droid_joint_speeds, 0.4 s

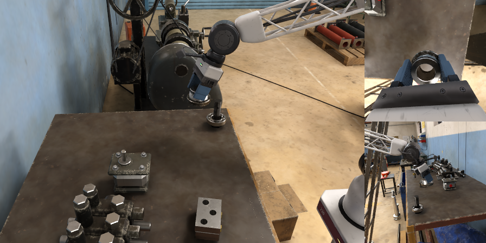R joints 9 -7 13 104 10 47 156, 740 -88 1248, 41 7 -91, 17 -99 0, 57. Camera 863 794 1737, -7 -82 -57, -100 8 1

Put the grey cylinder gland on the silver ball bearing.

[0.24, -0.19, 0.04, 0.21, 0.10, -0.02, -0.22, 0.60]
